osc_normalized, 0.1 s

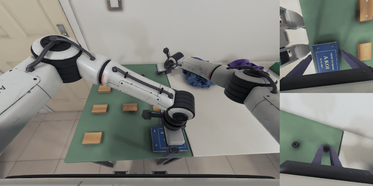R 765 -149 20, 60 16 -79, 25 -97 0, 26. L 283 -105 36, 0 -1 -100, 100 3 0, 128. Base. Head 0 50. Camera 147 0 508, 64 0 -77, 0 -100 0

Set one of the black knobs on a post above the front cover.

[-0.001, 0.001, 0.013, 0.000, 0.000, 0.000, 0.79, 0.000, 0.000, 0.011, 0.000, 0.000, 0.000, -1.00, 0.000, 0.000, 0.000, 0.000, 0.000]
